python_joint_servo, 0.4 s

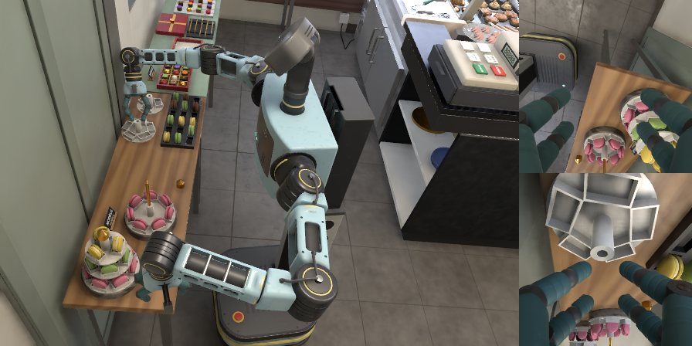R joints 56 58 -55 50 -76 92 -17, 497 -432 87, -4 52 -85, -100 -7 0, 24, tips 19 -20 131, 19 20 131, -19 20 131, -19 -20 131. L joints 108 86 -99 109 -76 93 30, 411 373 241, 2 -20 -98, 99 11 0, 63, tips 19 40 131, 19 -40 131, -19 -40 131, -19 40 131. Torso joints 692. Base. Camera 378 896 1203, -19 -66 -73, -98 16 11
right.servo_j([0.977, 1.015, -0.961, 0.874, -1.328, 1.611, -0.304])
right.gripper.move(0.024)
right.move_thumb(0.019, -0.020, 0.131)
right.move_index(0.019, 0.020, 0.131)
right.move_middle(-0.019, 0.020, 0.131)
right.move_ring(-0.019, -0.020, 0.131)
left.servo_j([1.891, 1.505, -1.724, 1.898, -1.318, 1.615, 0.527])
left.gripper.move(0.063)
left.move_thumb(0.019, 0.040, 0.131)
left.move_index(0.019, -0.040, 0.131)
left.move_middle(-0.019, -0.040, 0.131)
left.move_ring(-0.019, 0.040, 0.131)
torso.move(0.692)
base.move(0.000, 0.000, 0.000)

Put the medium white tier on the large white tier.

right.servo_j([0.966, 0.954, -0.970, 0.768, -1.336, 1.584, -0.364])
right.gripper.move(0.031)
right.move_thumb(0.019, -0.024, 0.131)
right.move_index(0.019, 0.023, 0.131)
right.move_middle(-0.019, 0.023, 0.132)
right.move_ring(-0.019, -0.024, 0.131)
